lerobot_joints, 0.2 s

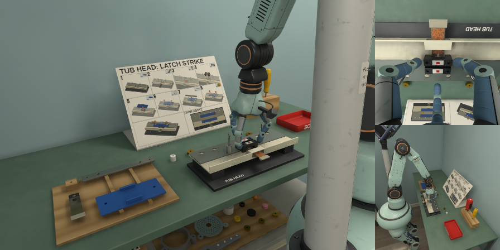R joints -3 9 141 -1 20 -56, 312 15 77, 8 0 -100, 50 87 4, 72, tips 0 -44 147, 38 22 147, -38 22 146. Torso joints 305. Base. Camera -227 493 422, 82 -43 -39, -48 -88 -4
{"j1.pos": -2.9, "j2.pos": 8.8, "j3.pos": 141.1, "j4.pos": -1.5, "j5.pos": 20.0, "j6.pos": -55.6, "grip.pos": 51, "thumb_x.pos": 0.0, "thumb_y.pos": -44.5, "thumb_z.pos": 146.7, "index_x.pos": 38.2, "index_y.pos": 21.8, "index_z.pos": 146.8, "middle_x.pos": -37.6, "middle_y.pos": 21.5, "middle_z.pos": 146.5, "t1.pos": 305.1, "forward.pos": 0.0, "left.pos": 0.0, "turn_left.pos": 0.0}

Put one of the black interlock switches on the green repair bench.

{"j1.pos": -2.9, "j2.pos": 9.6, "j3.pos": 141.4, "j4.pos": -1.6, "j5.pos": 18.8, "j6.pos": -55.5, "grip.pos": 50, "thumb_x.pos": 0.0, "thumb_y.pos": -44.2, "thumb_z.pos": 146.7, "index_x.pos": 37.9, "index_y.pos": 21.5, "index_z.pos": 146.8, "middle_x.pos": -37.4, "middle_y.pos": 21.2, "middle_z.pos": 146.4, "t1.pos": 305.2, "forward.pos": 0.0, "left.pos": 0.0, "turn_left.pos": 0.0}
